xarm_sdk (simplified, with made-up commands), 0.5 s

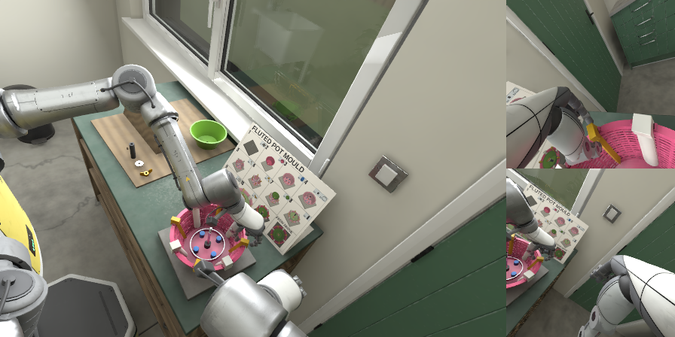R 449 -463 333, 0 0 -100, 100 0 0, 104, tips 9 -10 133, 25 112 135, 6 113 135, -11 113 131. L 605 -268 127, 1 0 -100, -65 76 -1, 20, tips 15 -26 134, 17 -76 135, 7 -48 75, -11 -43 68. Base. Camera 237 -513 867, 55 46 -70, 77 -60 22
right.set_servo_cartesian([449.3, -462.8, 332.8, -179.9, 0.0, 90.0])
right.set_gripper_position(850)
right.move_thumb(8.8, -10.0, 133.1)
right.move_index(24.9, 112.3, 134.9)
right.move_middle(6.5, 112.7, 135.3)
right.move_ring(-11.4, 113.1, 131.3)
left.set_servo_cartesian([605.3, -267.5, 127.3, -179.6, 0.2, -139.4])
left.set_gripper_position(164)
left.move_thumb(14.5, -25.6, 133.6)
left.move_index(16.7, -75.9, 135.4)
left.move_middle(7.0, -47.6, 75.2)
left.move_ring(-10.7, -43.5, 67.8)
base.move(0.0, 0.0, 0.0)

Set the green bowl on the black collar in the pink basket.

right.set_servo_cartesian([449.1, -462.8, 332.9, -179.9, 0.0, 90.0])
right.move_middle(6.5, 112.7, 135.4)
left.set_servo_cartesian([617.7, -237.0, 190.4, -181.4, -0.9, -130.5])
left.set_gripper_position(139)
left.move_thumb(14.4, -28.3, 133.3)
left.move_index(16.5, -72.4, 134.4)
left.move_middle(7.0, -47.4, 80.5)
left.move_ring(-11.1, -43.3, 71.1)
